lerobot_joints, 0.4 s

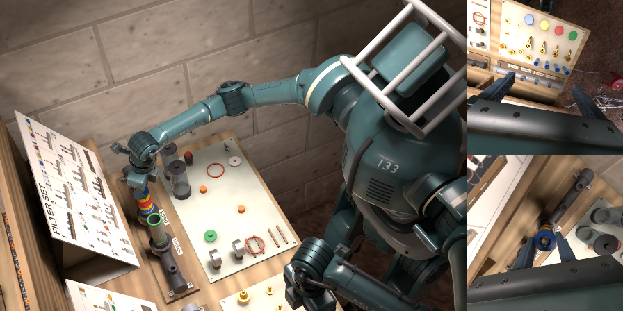R joints 47 47 -38 76 -132 92 57, 547 -420 184, 15 -14 -98, -70 -72 0, 39. L joints 113 50 -94 111 109 -97 62, 406 199 413, 0 0 -100, 0 100 0, 110. Torso joints 489. Base. Camera 721 586 1530, -27 -57 -78, -88 48 -5
{"right_j1.pos": 46.8, "right_j2.pos": 46.5, "right_j3.pos": -38.0, "right_j4.pos": 76.1, "right_j5.pos": -131.9, "right_j6.pos": 92.1, "right_j7.pos": 57.3, "right_grip.pos": 35, "left_j1.pos": 112.6, "left_j2.pos": 49.6, "left_j3.pos": -93.8, "left_j4.pos": 110.9, "left_j5.pos": 108.6, "left_j6.pos": -97.3, "left_j7.pos": 62.0, "left_grip.pos": 100, "t1.pos": 488.7, "forward.pos": 0.0, "left.pos": 0.0, "turn_left.pos": 0.0}

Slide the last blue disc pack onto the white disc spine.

{"right_j1.pos": 46.2, "right_j2.pos": 46.2, "right_j3.pos": -38.3, "right_j4.pos": 75.3, "right_j5.pos": -132.2, "right_j6.pos": 91.0, "right_j7.pos": 57.1, "right_grip.pos": 32, "left_j1.pos": 112.6, "left_j2.pos": 49.5, "left_j3.pos": -93.8, "left_j4.pos": 110.8, "left_j5.pos": 108.5, "left_j6.pos": -97.3, "left_j7.pos": 62.0, "left_grip.pos": 100, "t1.pos": 488.6, "forward.pos": -0.2, "left.pos": 0.2, "turn_left.pos": 0.0}
